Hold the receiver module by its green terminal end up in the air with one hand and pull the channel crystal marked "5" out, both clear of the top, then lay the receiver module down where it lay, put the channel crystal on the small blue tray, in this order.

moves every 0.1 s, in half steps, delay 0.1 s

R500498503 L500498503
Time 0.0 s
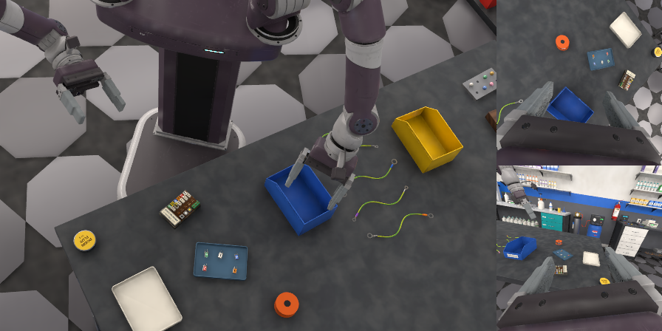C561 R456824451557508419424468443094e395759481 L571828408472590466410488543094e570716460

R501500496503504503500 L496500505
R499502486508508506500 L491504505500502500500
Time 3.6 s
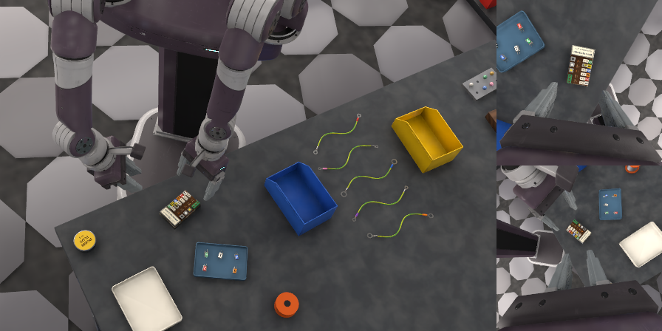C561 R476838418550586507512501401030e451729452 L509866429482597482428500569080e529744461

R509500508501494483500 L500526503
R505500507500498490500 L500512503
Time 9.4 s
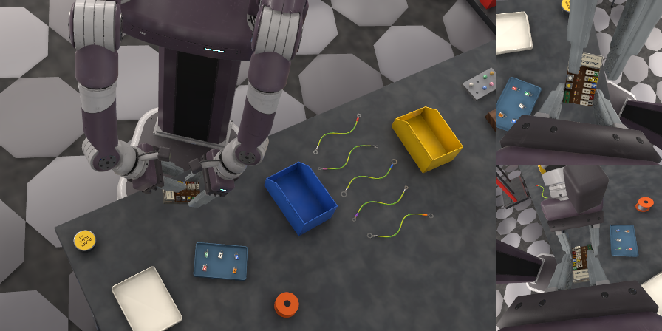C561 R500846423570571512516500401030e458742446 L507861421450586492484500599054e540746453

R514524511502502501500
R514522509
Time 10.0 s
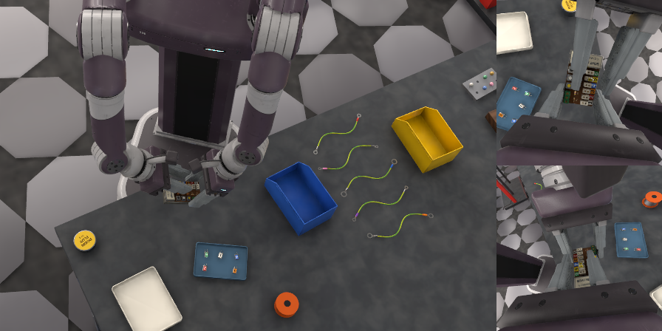C561 R504852425570571512515502401030e461747445 L507861421450586492484500599054e540746453

hold
R499498502500500500470
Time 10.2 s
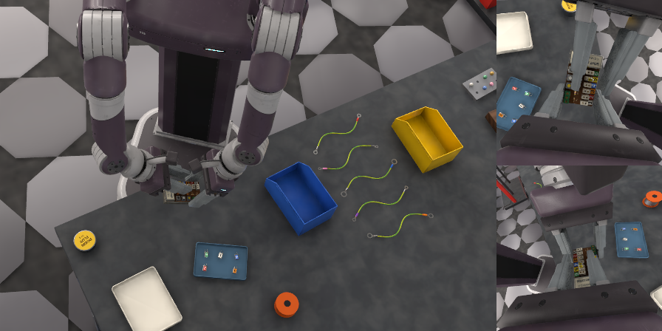C561 R504852425570571512515502401030e461747445 L507861421450586492484500599054e540746453

hold
hold
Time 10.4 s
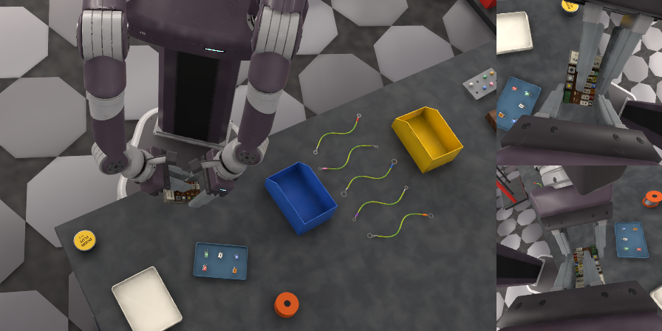C561 R504852425570571512515502401009e461747445 L507861421450586492484500599054e540746453

hold
hold
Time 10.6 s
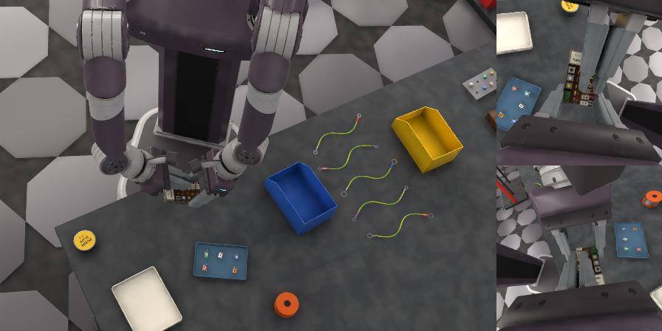C561 R504852425570571512515502401009e461747445 L507861421450586492484500599054e540746453

hold
R500496503
R500492503
R502488504
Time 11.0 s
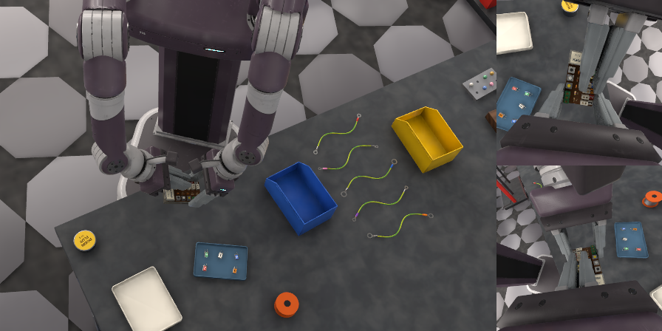C561 R504852425570571512515502401009e461747445 L507861421450586492484500599054e540746453

R505482504
R506476502
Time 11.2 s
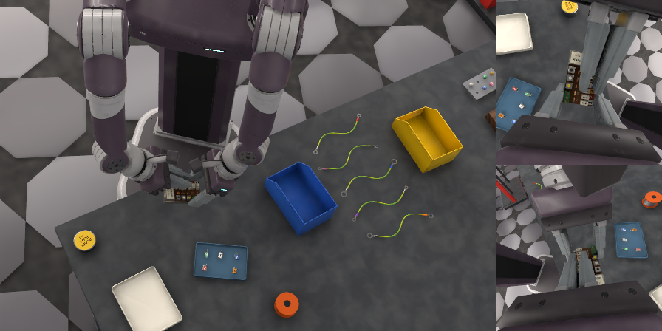C561 R504850425569571511515501401009e461745446 L507860421450586492484500599054e541746453

R506474502
R505480504
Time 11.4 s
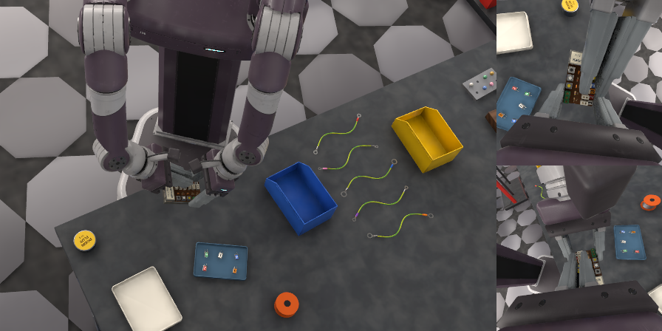C561 R505848425570571512515502401009e462744446 L507861421450586492484500599054e540746453

R503484503
hold
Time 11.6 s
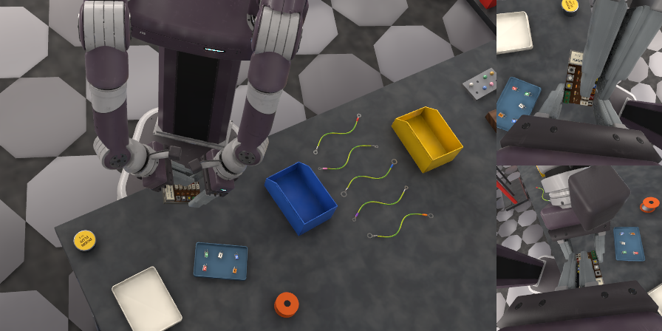C561 R505846425570571512515502401009e462742447 L507861421450586492484500599054e540746453

R500496503
hold
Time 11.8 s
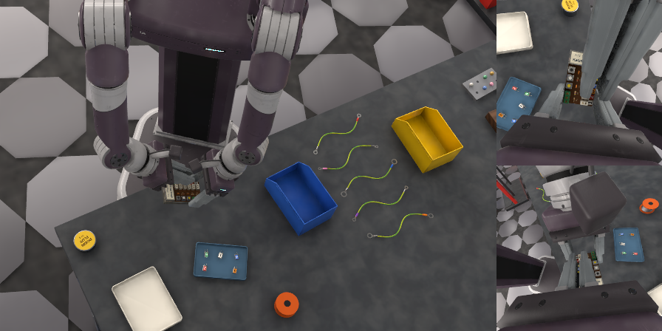C561 R505845425570571512515502401009e462742447 L507861421450586492484500599054e540746453

hold
R484496500 L500502503501496498500
R467494496 L499506504501490496500
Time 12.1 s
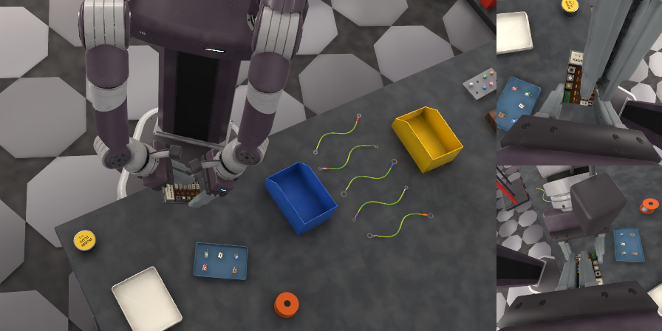C561 R504845425570571512515502401009e461741447 L507861421451587492483500598054e540746453

R442490492 L496514505503480493500
R422488488 L496520505506472489500
